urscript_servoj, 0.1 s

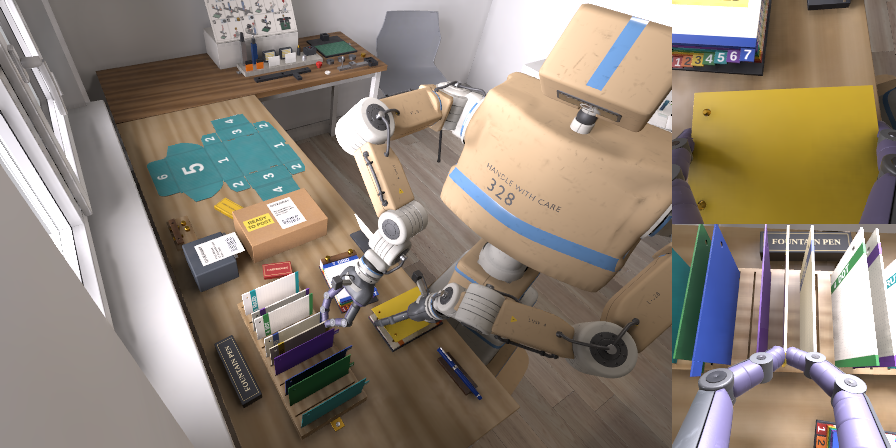R joints 105 9 -126 99 -63 -27 -75, 508 -188 112, 56 -15 -82, -26 -97 0, 0, tips 0 -6 145, 0 7 145. L joints 63 -2 -81 76 -63 -14 140, 313 -105 36, -11 -51 -85, -97 25 -2, 126, tips 0 80 142, 0 -80 142. Torso joints 425. Base. Camera 861 111 914, -52 -45 -72, -70 71 7
servoj([1.8379, 0.1543, -2.2034, 1.7256, -1.0971, -0.4677, -1.3121]) # right
rq_move(255) # right
set_thumb([0.000, -0.006, 0.145]) # right
set_index([0.000, 0.007, 0.145]) # right
servoj([1.1080, -0.0404, -1.4171, 1.3189, -1.1041, -0.2388, 2.4412]) # left
rq_move(0) # left
set_thumb([0.000, 0.080, 0.142]) # left
set_index([0.000, -0.080, 0.142]) # left
set_torso([0.425])
set_base([0.000, 0.000, 0.0000])

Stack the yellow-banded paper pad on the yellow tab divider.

servoj([1.8349, 0.1579, -2.2054, 1.7256, -1.0892, -0.4721, -1.3171]) # right
set_thumb([0.000, 0.020, 0.128]) # right
set_index([0.000, -0.030, 0.119]) # right
servoj([1.1022, -0.0413, -1.4212, 1.3119, -1.0970, -0.2399, 2.4331]) # left
set_thumb([0.000, 0.050, 0.150]) # left
set_index([0.000, -0.031, 0.150]) # left
